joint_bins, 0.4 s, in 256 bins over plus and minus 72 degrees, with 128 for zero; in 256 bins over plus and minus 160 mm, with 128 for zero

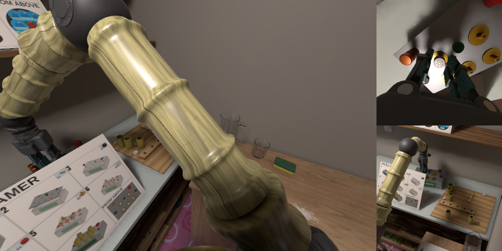R joints 135 -11 34 81 -20 -57 58, 771 170 124, 0 0 -100, -26 -96 0, 36. Torso joints 536. Base. Camera 121 -53 573, 66 -50 -56, -60 -80 0

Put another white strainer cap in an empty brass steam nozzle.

130 133 127 127 128 123 122 96 128 128 128 128
